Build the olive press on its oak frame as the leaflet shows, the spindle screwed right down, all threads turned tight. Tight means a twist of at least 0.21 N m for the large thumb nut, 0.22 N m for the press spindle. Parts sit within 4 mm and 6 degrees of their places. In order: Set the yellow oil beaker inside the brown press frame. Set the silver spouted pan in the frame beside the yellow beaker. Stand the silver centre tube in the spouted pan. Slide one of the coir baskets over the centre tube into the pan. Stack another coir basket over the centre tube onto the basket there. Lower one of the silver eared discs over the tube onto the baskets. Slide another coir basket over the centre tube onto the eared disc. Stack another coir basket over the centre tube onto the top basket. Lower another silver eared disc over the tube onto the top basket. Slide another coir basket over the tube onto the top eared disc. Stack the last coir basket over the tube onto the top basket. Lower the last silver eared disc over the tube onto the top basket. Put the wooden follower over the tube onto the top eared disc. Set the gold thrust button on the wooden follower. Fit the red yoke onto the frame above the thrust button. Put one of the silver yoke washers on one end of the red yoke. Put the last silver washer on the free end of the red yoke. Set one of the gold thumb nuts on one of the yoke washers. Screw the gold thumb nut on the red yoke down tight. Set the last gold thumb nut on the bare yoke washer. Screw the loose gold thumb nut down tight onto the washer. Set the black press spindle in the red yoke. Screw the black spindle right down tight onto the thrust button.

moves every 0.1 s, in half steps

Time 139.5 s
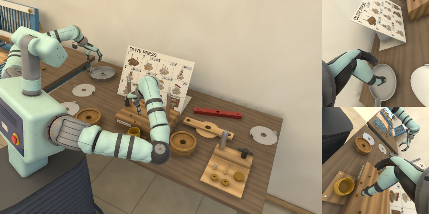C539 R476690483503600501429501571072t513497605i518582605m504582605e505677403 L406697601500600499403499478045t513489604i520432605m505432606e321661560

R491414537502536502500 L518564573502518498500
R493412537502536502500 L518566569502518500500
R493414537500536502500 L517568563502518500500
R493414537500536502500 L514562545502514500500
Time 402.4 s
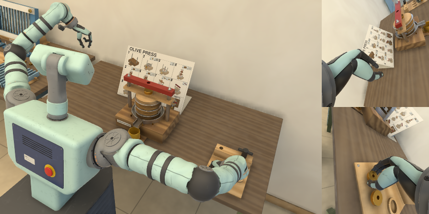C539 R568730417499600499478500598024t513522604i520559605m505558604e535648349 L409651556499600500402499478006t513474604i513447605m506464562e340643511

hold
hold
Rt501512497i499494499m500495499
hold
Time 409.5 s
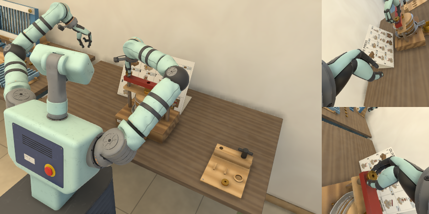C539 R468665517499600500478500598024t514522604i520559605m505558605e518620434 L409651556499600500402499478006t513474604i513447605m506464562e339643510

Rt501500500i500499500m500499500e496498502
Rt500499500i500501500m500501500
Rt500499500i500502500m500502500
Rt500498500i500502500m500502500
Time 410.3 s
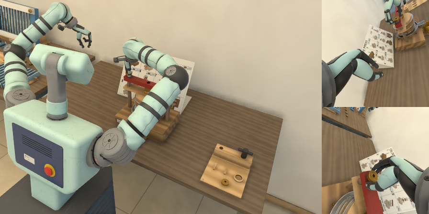C539 R468665517499600500478500598037t513515604i520565606m505565605e518619434 L409651556500600500402499478006t513474604i513447605m506464562e339643510

hold
R500496504
R497496514500500498500
R489498515
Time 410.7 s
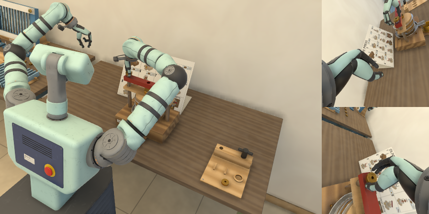C539 R468665519500600499478501598040t513512604i520565606m505565605e517619435 L409651556499600500402499478006t513474604i513447605m506464562e339643510

R479498510
R475498508
R477498514t502506500
R486498519t502508500
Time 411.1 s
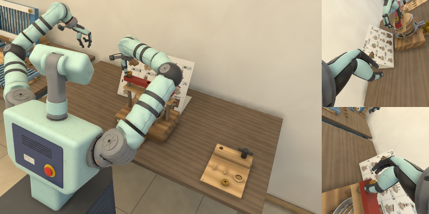C539 R463665522500600499478501598044t514508604i520565606m505565605e513619439 L409651556499600500402499478006t513474604i513447605m506464562e340643510

R498498524t501509500
R512498523t499510500
R522498518t497509500
R531498510t494506500
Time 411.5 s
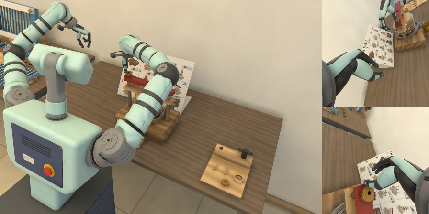C539 R464665527500600499478501598033t519519604i520565606m505565605e511621442 L408651556500600500402500478006t513474604i513447605m506464562e340643510

R536500501t492502500
R533500491t491497500
R526500480t492492500
R516498473t494490500
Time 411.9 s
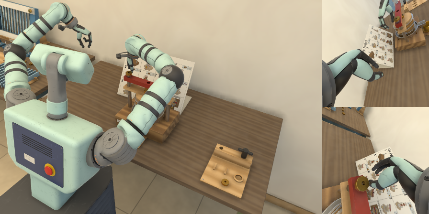C539 R470665525500600499478501598029t509523603i520565606m505565605e515623440 L409651557499600500402499478006t513474604i513447605m506464562e340643510

R503496468t497488501
R492496471t500489501
R482496477t502492501
R475498486t504496500
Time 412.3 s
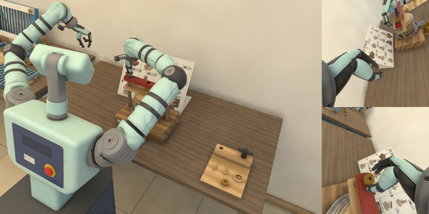C539 R468665520500600500478500598042t508510604i520565606m505564605e517621437 L409651556500600500402499478006t513474604i513447605m506464562e339643510

R473498494t505499500
R474498502t506502500
R477498512t506505500
R486498519t505507500
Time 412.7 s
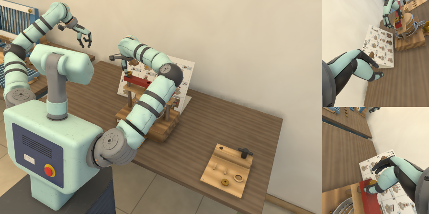C539 R463665522500600499478501598046t513506604i520565606m505564605e513620439 L409651556499600500402499478006t513474604i513447605m506464562e339643510

R498498524t503509500e483506517
R510498523t501510500
R522498518t498511500
R531498511
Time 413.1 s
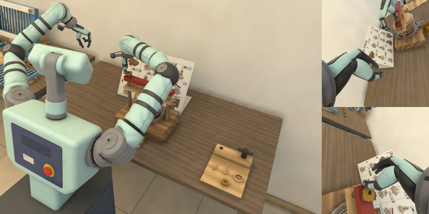C539 R464665526500600499478501598036t521516604i520565606m505564605e511621442 L408651556500600500402500478006t513474604i513447605m506464562e339643510

R536498503t493505500
R535500491t491500500
R530500479t489495500
R520500472t490489501
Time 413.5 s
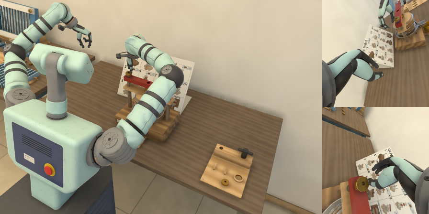C539 R470665525500600499479501598026t512526603i520565606m505564605e515622440 L409651557499600500402499478006t513474604i513447605m506464562e339643510

R505498467t494486501
R491498469t498486501
R480496476t501490501
R475496486t503494501
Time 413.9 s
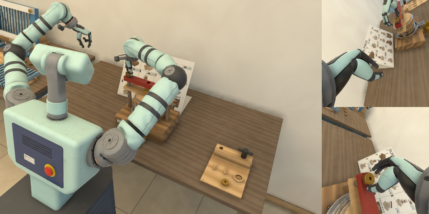C539 R468665520500600500478500598042t507510604i520565606m505564605e517620437 L409651556500600500402500478006t513474604i513447605m506464562e339643510

R474498496t504497500
R476500504t504500500
R479498512t504504500
R488498519t503506500
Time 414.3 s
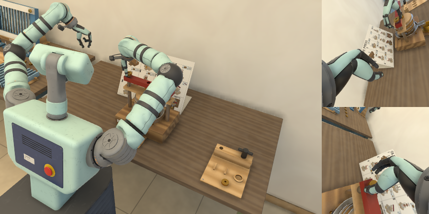C539 R463665522500600499478501598047t512505604i520565606m505564605e513620439 L409651556499600500402499478006t513474604i513447605m506464562e339643510

R498498522t503509500
R510498523t501511500
R522498520t498512500
R531498511t495510500
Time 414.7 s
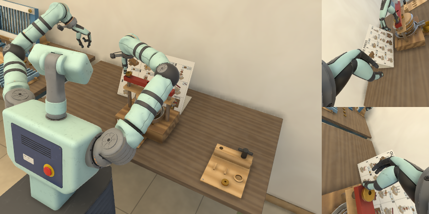C539 R464665526500600499479501598037t521515604i520565606m505564605e511622442 L408651556500600500402500478006t513474604i513447605m506464562e339643510

R538498503t492507500
R537500491t490501500
R530500479t489495500
R518500470t491490500
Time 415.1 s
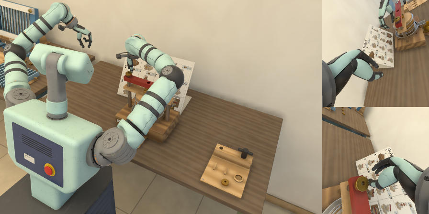C539 R470666525500600499479501598027t511525603i520565606m505564605e515623440 L409651557499600500402499478006t513474604i513447605m506464562e340643510

R503498468t494488501
R492498471t498488501e503488488
R482496477t501491501e496488494
R475496486t503494500
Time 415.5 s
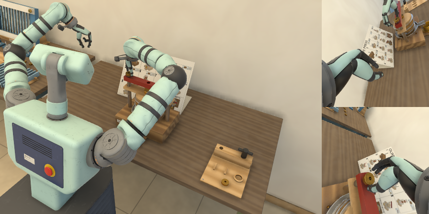C539 R468665520500600500478500598041t506511604i520565606m505564605e516620436 L409651556500600500402499478006t513474604i513447605m506464562e339643510

R471498494t505497500
R474498504t506500500
R479496512t507504501
R488496519t507507501
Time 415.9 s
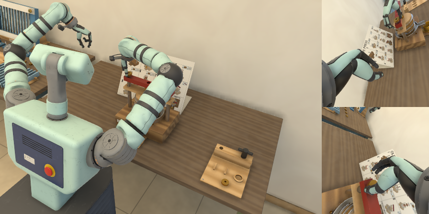C539 R463666522500600499478501598047t512505604i520565606m505564605e513620439 L409651556499600500402499478006t513474604i513447605m506464562e339643510

R498498524t504509501
R510498523t502511500
R522498520t499511500
R531500511t495510499
